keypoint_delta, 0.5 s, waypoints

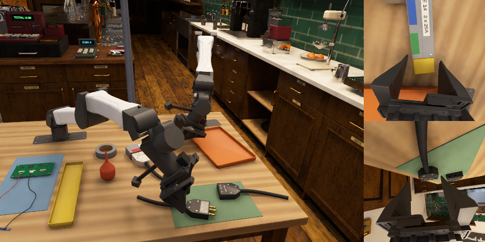R 26 521 592, 67 73 -14, 17 3 98, 75. L -12 528 966, -41 91 -12, -29 0 96, 75. Camera 565, 2 43 90, 100 -4 0

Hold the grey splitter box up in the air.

R516528505502499500501499501 L501521486510499515502506513
